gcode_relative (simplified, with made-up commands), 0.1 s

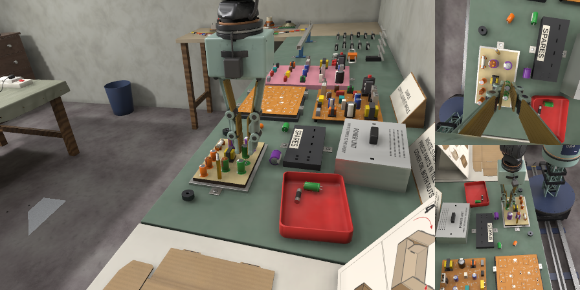R 607 -488 71, 0 0 -100, -3 -100 0, 16. Camera -7 -660 417, 82 32 -48, 32 -94 -9

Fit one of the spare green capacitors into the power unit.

G91 G1 X-0.4 Y-0.2 Z-1.0 A0.0 B0.0 C0.0 S7.6
